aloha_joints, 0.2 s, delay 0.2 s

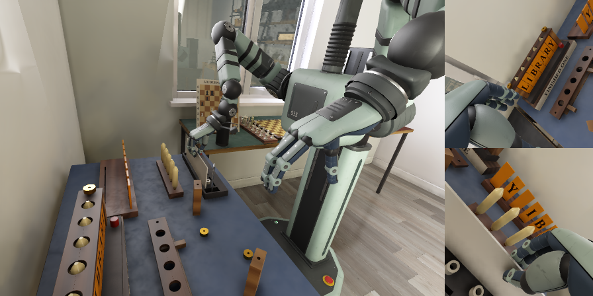R joints 128 20 34 136 46 41 12, 441 -157 94, 11 1 -99, 99 -2 11, 1, tips 12 34 104, 20 47 106, 5 47 106, -9 37 46. L joints 159 0 -48 108 -51 -21 -23, 474 356 309, 1 0 -100, -97 26 -1, 81, tips 13 10 103, 18 -89 104, 3 -89 105, -11 -90 102. Torso joints 581. Base. Camera 698 545 463, -42 -81 -41, -90 42 10
[2.768, 0.004, -0.836, 1.879, -0.890, -0.371, -0.396, 1.00, 0.013, 0.010, 0.103, 0.018, -0.089, 0.104, 0.003, -0.089, 0.105, -0.011, -0.090, 0.102, 2.240, 0.357, 0.593, 2.374, 0.796, 0.723, 0.204, 0.01, 0.012, 0.034, 0.104, 0.020, 0.047, 0.106, 0.005, 0.047, 0.106, -0.009, 0.037, 0.046, 0.581, 0.000, 0.000, 0.000]

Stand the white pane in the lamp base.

[2.768, 0.004, -0.836, 1.879, -0.890, -0.371, -0.396, 1.00, 0.013, 0.010, 0.103, 0.018, -0.089, 0.104, 0.003, -0.089, 0.105, -0.011, -0.090, 0.102, 2.239, 0.357, 0.593, 2.373, 0.795, 0.724, 0.203, 0.20, 0.012, 0.025, 0.104, 0.019, 0.055, 0.105, 0.006, 0.055, 0.105, -0.009, 0.036, 0.049, 0.581, 0.000, 0.000, 0.000]
